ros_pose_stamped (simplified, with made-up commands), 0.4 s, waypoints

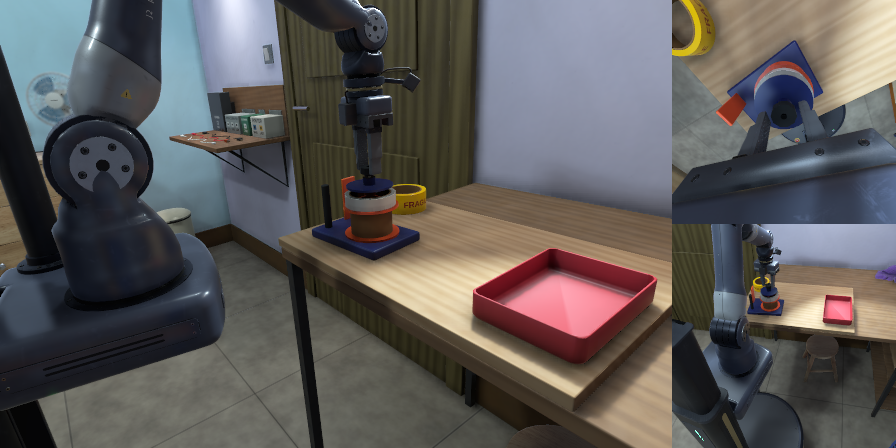R 478 58 971, 0 0 -100, -4 -100 0, 41. Base. Camera 118 -603 1134, 37 86 -34, 90 -42 -8
pose: {position: {x: 0.4780, y: 0.0581, z: 0.9709}, orientation: {x: 1.000, y: -0.021, z: 0.001, w: 0.000}}
gripper: {position: 0.0412}
base: {forward: 0.0000, left: 0.0000, turn_left: 0.000}

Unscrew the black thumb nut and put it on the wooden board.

pose: {position: {x: 0.4779, y: 0.0580, z: 0.9695}, orientation: {x: 0.979, y: -0.202, z: 0.001, w: 0.001}}
base: {forward: 0.0000, left: 0.0001, turn_left: 0.000}
